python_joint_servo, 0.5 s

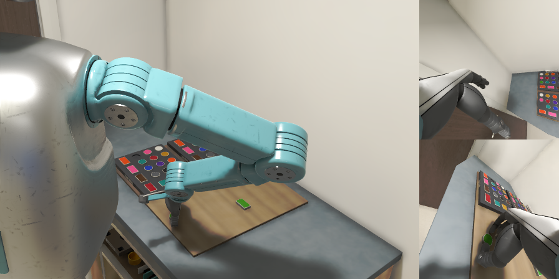R joints 24 68 -80 123 -8 -48 83, 296 -270 10, 0 0 -100, 98 18 0, 17, tips 17 24 107, 18 70 108, 7 43 74. L joints 117 1 -59 70 66 -113 60, 473 -8 598, 0 0 -100, -100 0 0, 96, tips 15 12 123, 21 -106 124, 4 -106 125. Torso joints 436. Base. Camera -668 -440 830, 86 7 -51, 10 -99 3
right.servo_j([0.416, 1.194, -1.402, 2.140, -0.140, -0.832, 1.443])
right.gripper.move(0.017)
right.move_thumb(0.017, 0.024, 0.107)
right.move_index(0.018, 0.070, 0.108)
right.move_middle(0.007, 0.043, 0.074)
left.servo_j([2.041, 0.016, -1.033, 1.220, 1.148, -1.972, 1.055])
left.gripper.move(0.096)
left.move_thumb(0.015, 0.012, 0.123)
left.move_index(0.021, -0.106, 0.124)
left.move_middle(0.004, -0.106, 0.125)
torso.move(0.436)
base.move(0.000, 0.000, 0.000)

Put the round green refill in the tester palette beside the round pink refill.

right.servo_j([0.413, 1.191, -1.402, 2.134, -0.144, -0.829, 1.445])
right.gripper.move(0.010)
right.move_thumb(0.017, 0.029, 0.107)
right.move_index(0.018, 0.065, 0.108)
